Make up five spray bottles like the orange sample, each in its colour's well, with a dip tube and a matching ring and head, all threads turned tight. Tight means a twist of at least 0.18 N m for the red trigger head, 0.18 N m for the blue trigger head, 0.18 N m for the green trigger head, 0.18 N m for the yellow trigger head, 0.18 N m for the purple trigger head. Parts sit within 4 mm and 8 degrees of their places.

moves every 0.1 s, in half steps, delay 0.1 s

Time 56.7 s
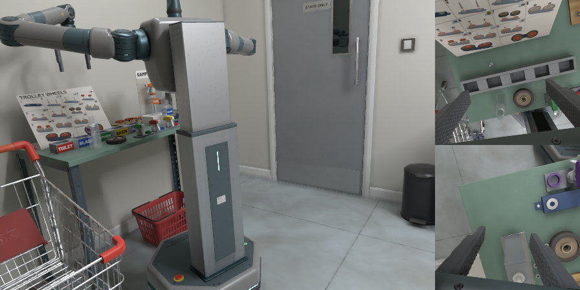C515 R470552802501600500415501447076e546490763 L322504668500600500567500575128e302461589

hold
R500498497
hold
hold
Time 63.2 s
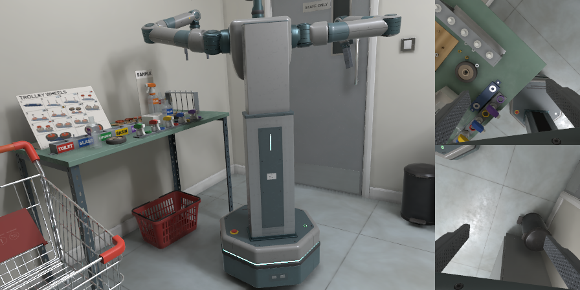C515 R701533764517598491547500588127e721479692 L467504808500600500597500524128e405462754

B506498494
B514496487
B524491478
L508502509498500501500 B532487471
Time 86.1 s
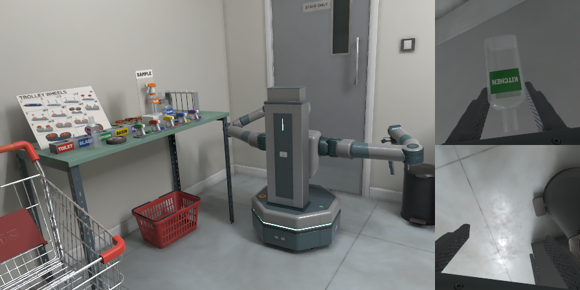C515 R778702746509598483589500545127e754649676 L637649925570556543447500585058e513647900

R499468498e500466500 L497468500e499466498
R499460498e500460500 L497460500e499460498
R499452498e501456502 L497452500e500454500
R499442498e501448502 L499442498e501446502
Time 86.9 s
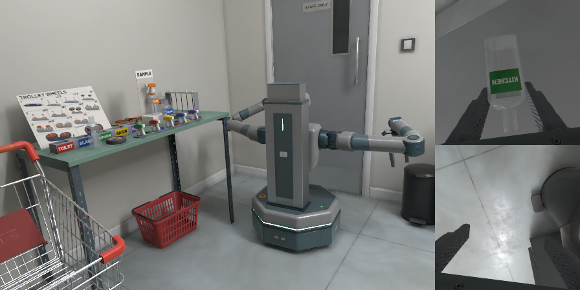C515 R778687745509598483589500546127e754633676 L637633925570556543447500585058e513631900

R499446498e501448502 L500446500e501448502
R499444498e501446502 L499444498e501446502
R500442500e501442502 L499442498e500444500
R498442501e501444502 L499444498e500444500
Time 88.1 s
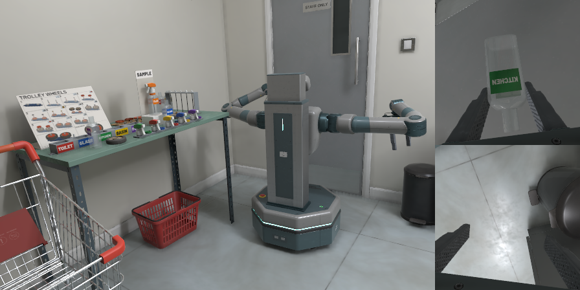C515 R778661745509598483589500545127e754609676 L637607925570556543447500585058e513606900

R500438500e501438502 L499438498e500438500
R499436498e501438502 L499438498e500438500
R497436500e501438502 L497438500e500438500
R497434500e501438502 L497434500e501438502
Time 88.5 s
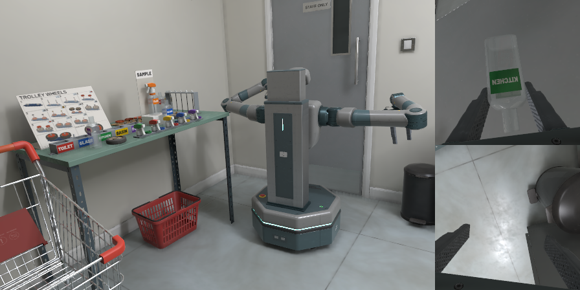C515 R778649745509598483589500546127e754596676 L637596925570556543447500585058e513593900

R497436500e501438502 L497434500e501438502
R499436498e501438502 L500434500e501438502
R499436498e501438502 L499436498e501438502
R500436500e501438502 L499438498e501438502
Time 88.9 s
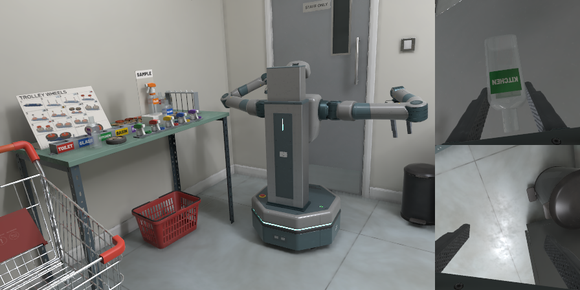C515 R778639746509598483589500546127e754586676 L637586925570556543447500585058e513583900

R500438500e501438502 L499438498e500438500
R500440500e501440502 L499440498e500440500
R499442498e501442502 L497440500e501442502
R499440498e501442502 L497440500e501442502
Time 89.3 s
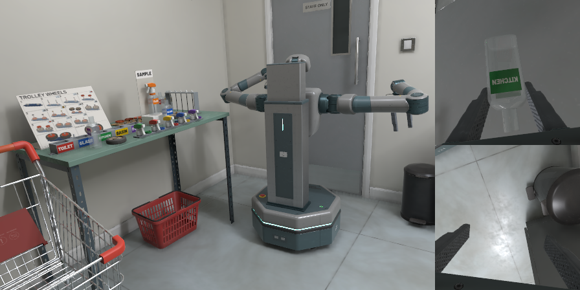C515 R778630746509598483589500546127e754576676 L637576925570556543447500585058e513574900

R499438498e501440502 L497438500e501440502
R499436498e501438502 L499436498e501438502
R499436498e501438502 L499436498e501438502
R497436500e501438502 L499436498e501438502
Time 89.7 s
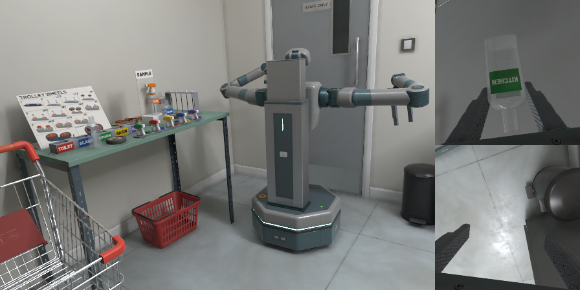C515 R778620745509598483589500545127e754567676 L637567925570556543447500585058e513564900

R497436500e501438502 L499438498e500438500
R497438500e501440502 L499440498e500440500
R499444498e501442502 L499442498e500444500
R499450498e501446502 L497448500e500448500
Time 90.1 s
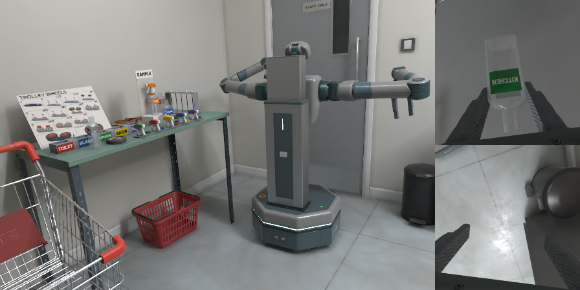C515 R778610746509598483589500546127e754557676 L637557925570556543447500585058e513554900

R499456498e500446500 L497456500e497452500
R499464498e500456500 L497466500e499462498
R499474498e500470500 L499474498e500472500
R499484498e501484502 Le503484500
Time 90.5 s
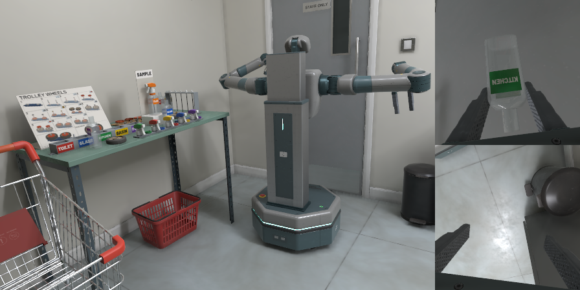C515 R778604745509598482589500545127e753550675 L637550925570556544447500585058e513548900

L499490498
hold
hold
hold
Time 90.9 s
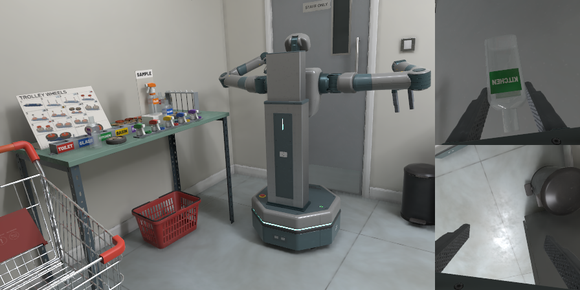C515 R778603745509598483589500545127e753549675 L637549925570556543447500585058e513547900

hold
R499492498 L497492500
R499484498e503488503 L497484500e501486502
R497472500e503476503 L499472498e500474500
R498462501e503462503 L499462498e501462502
R497452500e501452502 L497452497e501454502
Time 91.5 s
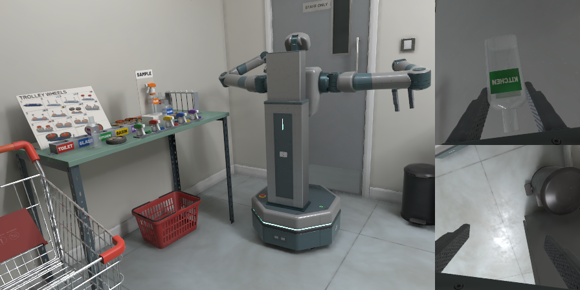C515 R778601745509598483589500545127e753547675 L637547925570556543447500585058e513545900

R499440498e501442502 L499442498e501444502
R499432498e501438502 L499432498e504436502
R499426498e503440503 L499426498e505436503
R499430498e503442503 L497430500e504438502
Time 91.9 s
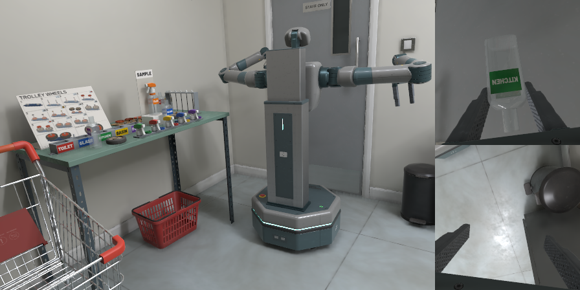C515 R778592746509598483589500546127e753539675 L637539925570556543447500585058e513537900

R499436498e503444503 L497436500e504442502
R499438498e503442503 L497436500e501440502
R497438500e503440503 L499436498e501440502
R497436500e503438503 L497436497e501438502
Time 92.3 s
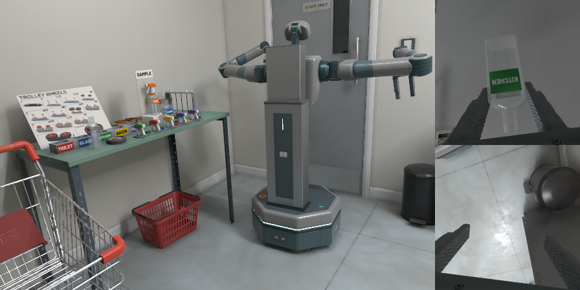C515 R778580745509598483589500545127e754527676 L637527925570556543447500585058e513524900

R497438500e501438502 L497438497e501438502
R499436498e501438502 L499438498e500438500
R499440498e501440502 L497440500e501442502
R499440498e501440502 L497438500e501442502
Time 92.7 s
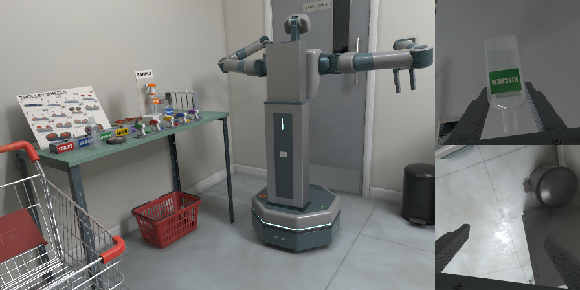C515 R778570746509598483589500546127e754517676 L637517925570556543447500585058e513514900

R499438498e501440502 L497438500e501442502
R499438498e501438502 L499438498e501438502
R499438498e501438502 L499438498e500438500
R497438500e503442503 L497438497e501440502
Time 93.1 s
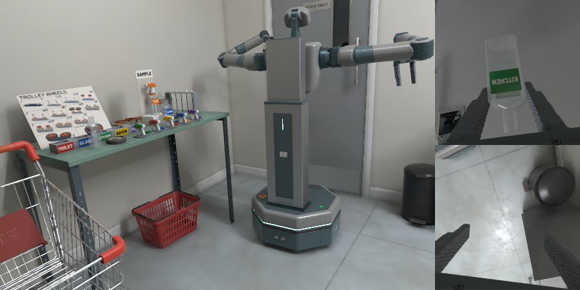C515 R778562745509598483589500545127e754510676 L637509925570556543447500585058e513507900

R497438500e503442503 L496438498e501442502
R497436500e503440503 L496438498e501440502
R499438498e501438502 L499438498e501440502
R499438498e501438502 L499438498e501438502
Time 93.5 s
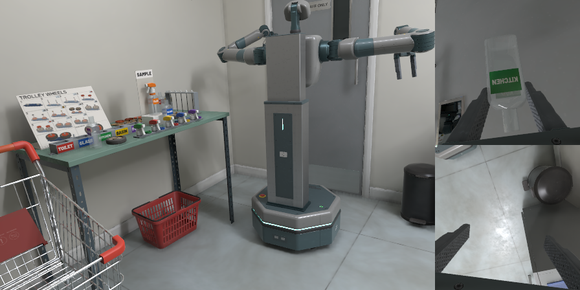C515 R778551746509598483589500545127e754498676 L637498925570556543447500585058e513495900

R499436498e501438502 L499436498e501438502
R499436498e503438503 L499436498e501438502
R499436498e501438502 L497436500e501438502
R497442500e501438502 L496440498e500440500
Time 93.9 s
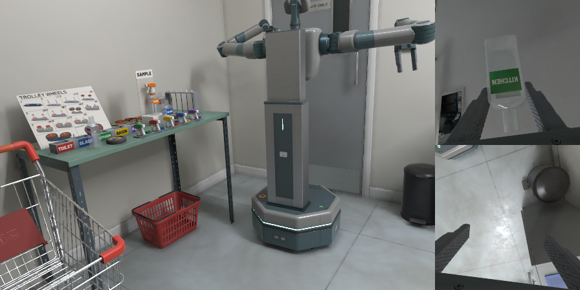C515 R778541746509598483589500545127e754488676 L637488925570556543447500585058e513485900

R497450500e500438500 L496450498e496444498
R497460500e500450500 L497460497e496454498
R497472497e501466502 L499472498e499466498
Le500482500
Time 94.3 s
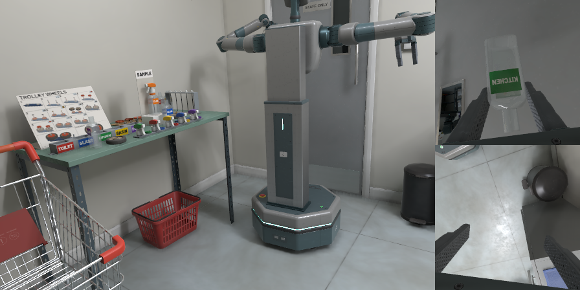C515 R778534746509598482589500545127e753479675 L637480925570556544447500585058e512477900

R499490498
hold
L496496498
hold
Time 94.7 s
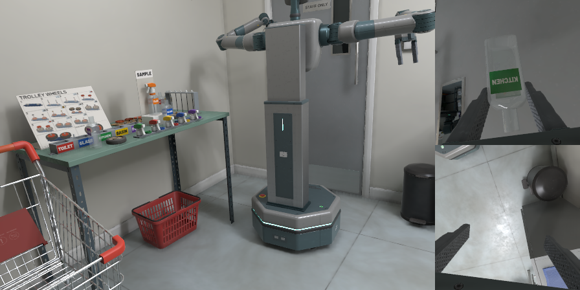C515 R778533746509598483589500545127e753479675 L637479925570556543447500585058e512476900

hold
B499500502
B497502509
B493504519
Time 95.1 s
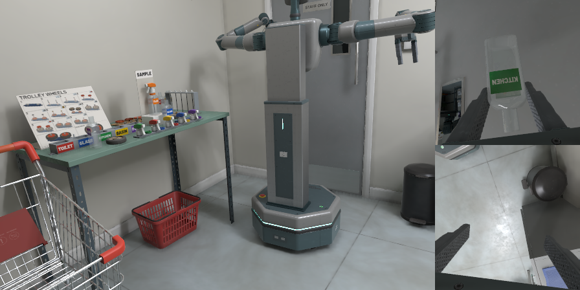C515 R778533746509598483589500546127e753479675 L636479925570556544447500585058e512476899

B490506529
B486507538
B483508547
B480510555
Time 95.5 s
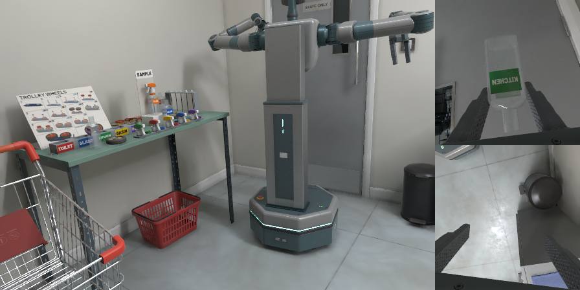C515 R773533762511598484583500556127e757479689 L612479923565556552437500578058e491476883

B477511561
B475512567
B473512573
B472513577
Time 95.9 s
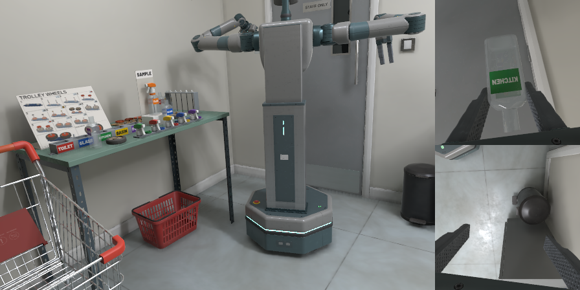C515 R762533784513598486572500569127e759479706 L576479915555556562425500566058e468476860

B471513580
B471514581
B470514581
B471513580
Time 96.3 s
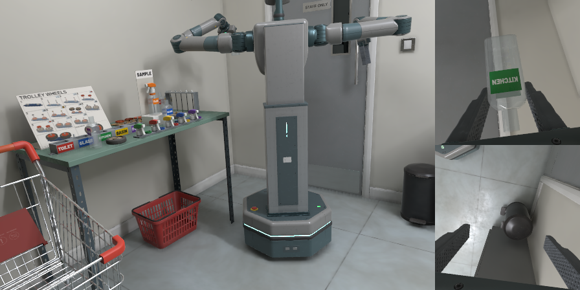C515 R742532811516598489554500584127e757479734 L529479894539556573411500547058e438476815

B472513578
B473513574
B475512568
B477510562
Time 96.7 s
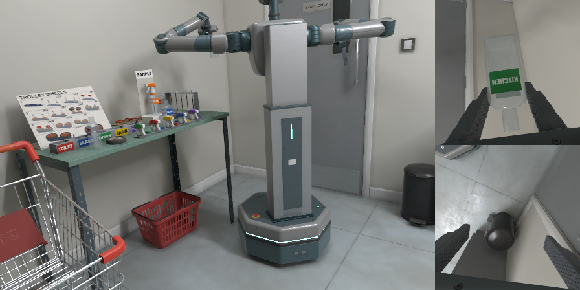C515 R716532831518598493533500594127e749479761 L491479864521556580403500525058e420476765

B480510556
B482509548
B486507539
B489505530
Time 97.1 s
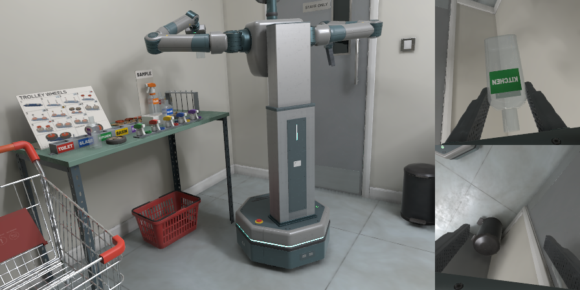C515 R695532842519598497516500599127e737479782 L467479836507556583400500508058e414476720

L503498500 B493504521
B496502511
B500502506
B502504509
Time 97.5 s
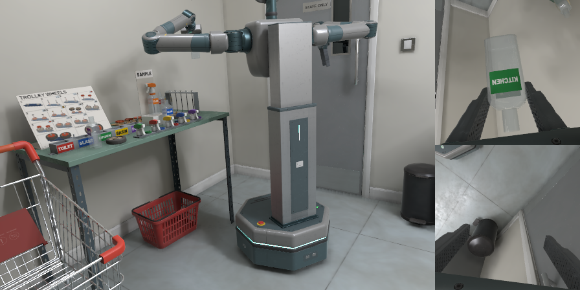C515 R689532845519598497512500599127e734479786 L462479828503556583400500504058e413476711

B504507519
B505511530
B506516540
B507520548
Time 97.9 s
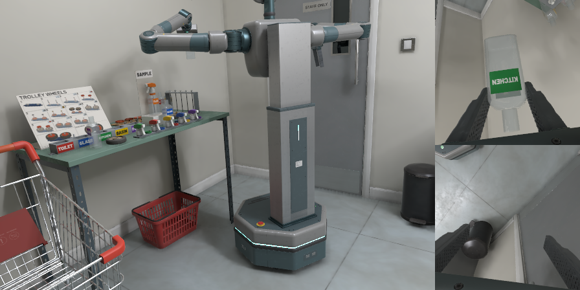C515 R677533853519598499505500600127e727479794 L452479821497556583400500497058e411476702

B508522556
B509525563
B509527569
B510529573
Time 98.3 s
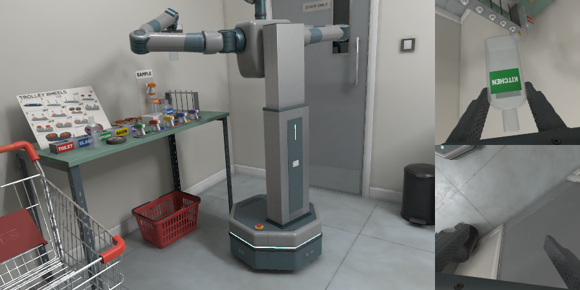C515 R636533867519598503485500599127e694479822 L421479791481556581403500477058e405476664

B511530577
B511532580
B511532582
B511532581
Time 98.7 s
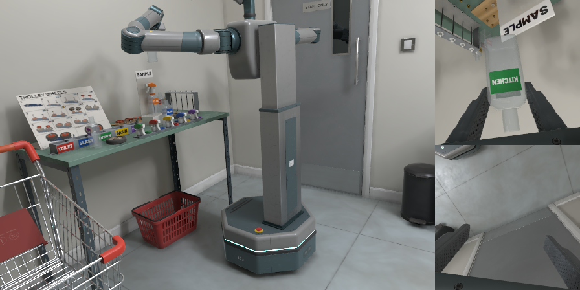C515 R584533874518598507462500593127e653479843 L394479749463556574411500455058e409476622

B511531579
B510530576
B509529573
B509527567
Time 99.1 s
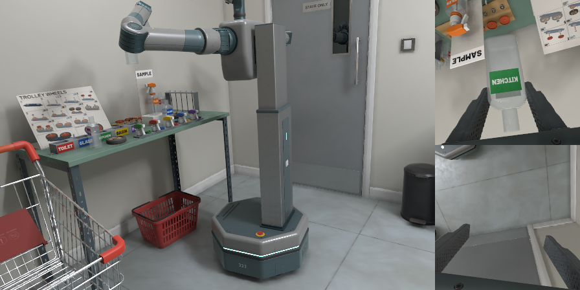C515 R535532868516598511442500581127e608479854 L378479702447556563424500435058e422476583

B509524561
B508520553
B507517545
B505514536
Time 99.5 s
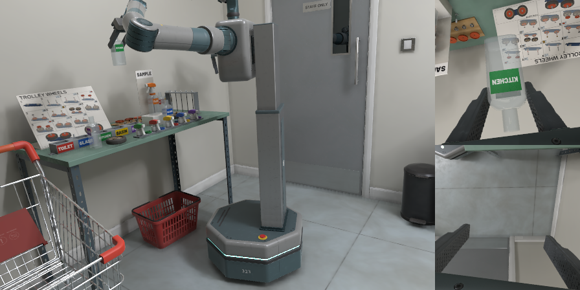C515 R504532858514598514430500572127e582479856 L374479671438556555434500425058e434476562

B504510527
B502506517
hold
hold
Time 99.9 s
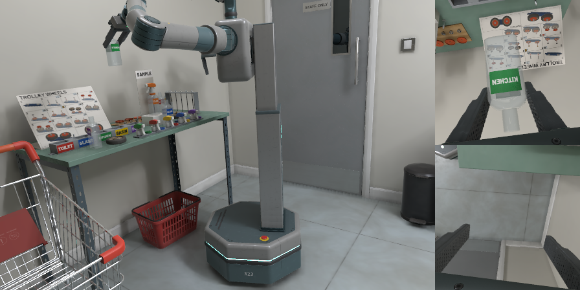C515 R490532852513598515425500567127e565479855 L374479656434556550440500420058e443476549

hold
hold
hold
hold
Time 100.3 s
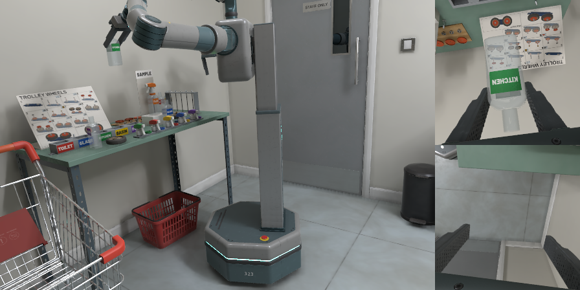C515 R491533853513598514425500567127e565479855 L374479657434556550440500420058e443476550

hold
hold
hold
L496512501
L488530502
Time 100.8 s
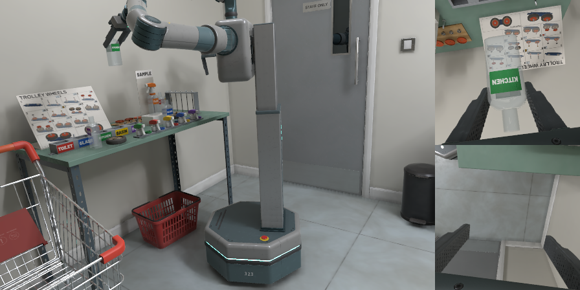C515 R491532853513598514425500567127e565479855 L374479657434556550440500420058e443476550

L471564506
L458592509
L443622513
L437640515501500502500
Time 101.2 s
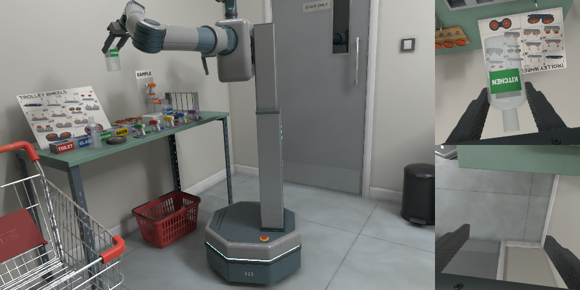C515 R491532853513598514426500567127e565479855 L369490658434556550440500420058e442482550

L433648516e486560511
L433652516e483562517
L433652516e478562524
L433654516e475568529
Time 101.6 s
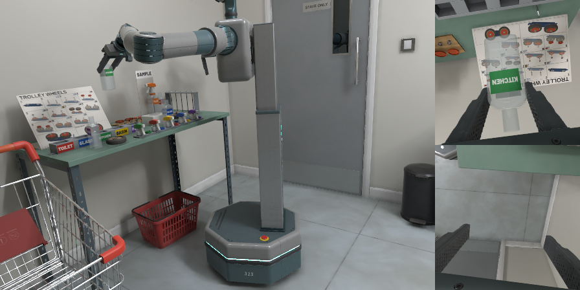C515 R491532853513598514425500567127e565479855 L358513661434556550439500420058e439492553

L432654518e473572533
L432654518501500502500e472574539
L436646517e472570541
L442634514
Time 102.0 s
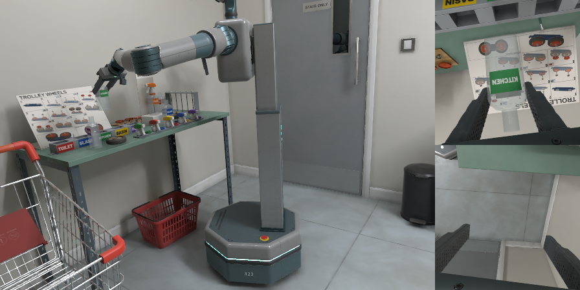C515 R491532853513598514425500567127e565479855 L346538664434555551439501421058e435503558

L455604511
L468572508
L483538504
L493518501
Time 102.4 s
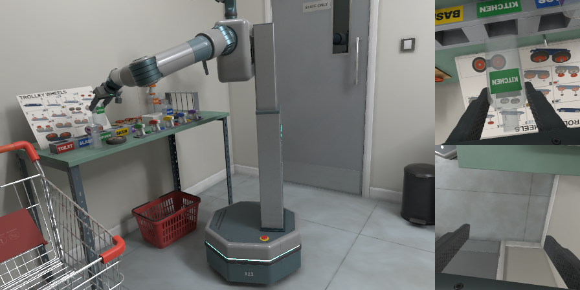C515 R491532853513598514425500567127e565479855 L339555666434555551439501421058e432510563

hold
hold
hold
L502508499
